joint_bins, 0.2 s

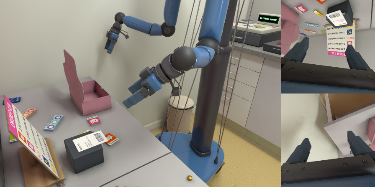R joints 28 -1 108 12 -85 -27, 477 -379 195, 42 0 -91, 0 100 0, 94. L joints 43 9 97 45 -84 -64, 532 425 255, 70 -32 -64, 42 91 0, 94. Torso joints 839. Base. Camera 695 1060 608, -27 -84 -46, -95 30 0

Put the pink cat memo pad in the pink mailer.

127 129 126 128 128 128 255 127 129 127 127 129 128 255 128 135 126 130
